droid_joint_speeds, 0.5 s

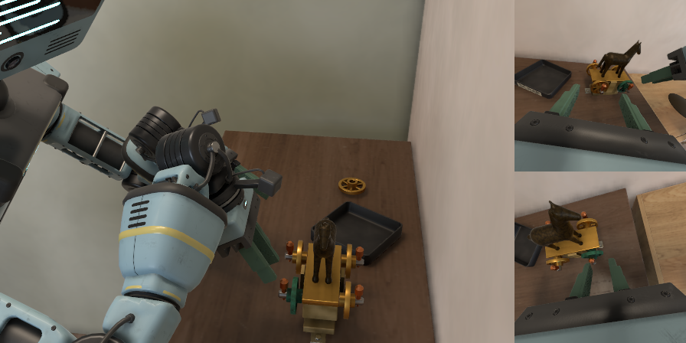R joints 107 33 -55 113 57 -112 -109, 557 -172 142, 50 -6 -87, -14 -99 -1, 30. L joints 76 14 -44 128 -164 83 37, 537 -5 143, 79 -49 -38, -50 -86 7, 72. Torso joints 344. Base. Camera 523 -938 761, 2 86 -51, 100 -3 0

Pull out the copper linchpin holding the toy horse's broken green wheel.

[0.16, -0.11, -0.18, -0.15, 0.19, 0.01, 0.13, 0.72, 1.04, 0.44, -1.24, -0.02, 0.01, 0.18, 1.41, 0.35, 0.000, 0.000, 0.000, 0.000]
